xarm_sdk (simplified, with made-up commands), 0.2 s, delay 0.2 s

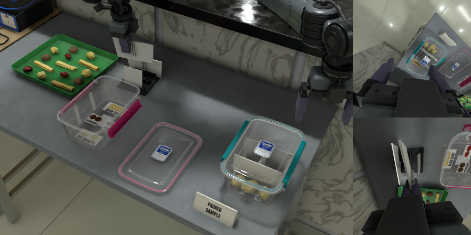R 2 -75 950, -8 3 -100, 97 -23 -9, 6. L 445 457 1100, 0 0 -100, 0 -100 0, 94. Base. Camera 1199 186 1778, -73 -6 -69, -8 100 1
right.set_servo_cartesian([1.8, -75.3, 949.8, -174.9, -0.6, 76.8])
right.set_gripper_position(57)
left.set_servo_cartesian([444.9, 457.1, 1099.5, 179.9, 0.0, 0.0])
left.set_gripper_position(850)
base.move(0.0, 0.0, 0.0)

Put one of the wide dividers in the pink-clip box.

right.set_servo_cartesian([61.6, -84.8, 956.4, -175.9, -1.6, 116.1])
right.set_gripper_position(1)
left.set_servo_cartesian([445.6, 457.5, 1100.0, 180.0, 0.0, 0.0])
base.move(-0.1, 0.1, 0.0)
